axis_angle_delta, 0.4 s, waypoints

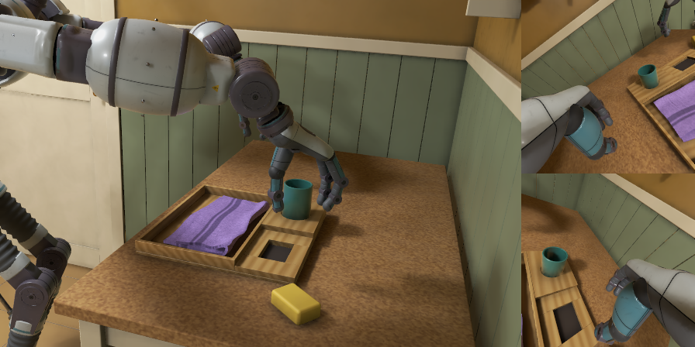R 774 -644 1003, 1 1 -100, 98 21 1, 74, tips 21 11 153, 30 105 155, 5 106 154. L 740 -184 1015, -1 0 -100, -91 41 0, 27, tips 21 -34 153, 30 -81 154, 6 -82 154. Base. Camera 565 -1502 1362, 14 93 -33, 99 -13 6

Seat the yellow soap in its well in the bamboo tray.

right position: -1.9 -9.4 -3.6; rotation: -0.02 0.03 1.00 12.0; gripper: 7.4; thumb: 0.0 0.0 0.0; index: 0.0 0.0 0.0; middle: 0.0 0.0 0.0
left position: 0.0 0.0 0.0; rotation: 0.96 0.28 0.00 0.5; gripper: 2.7; thumb: 0.0 0.0 0.0; index: 0.0 -0.1 0.0
base: 0.0 0.0 0.0
